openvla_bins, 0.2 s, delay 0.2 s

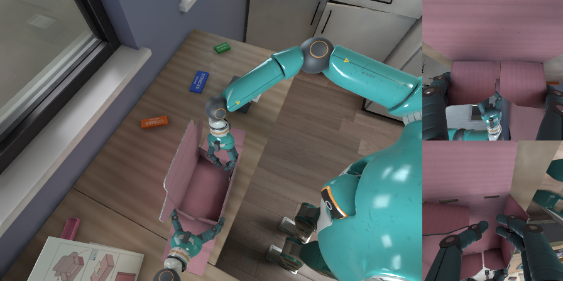R 44 85 825, 11 77 63, 94 13 -32, 12, tips 0 -16 145, 12 14 146, -12 13 146. L -37 244 757, 31 -46 84, -94 -29 18, 126, tips 0 90 135, 12 -75 146, -12 -75 145. Base. Camera 824, -4 -47 -88

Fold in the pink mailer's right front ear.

122 113 131 130 118 133 28 128 128 128 128 128 128 128 129 129 128 128 128 128 128 128 255 128 131 127 128 125 128 128 125 127 128 128 128
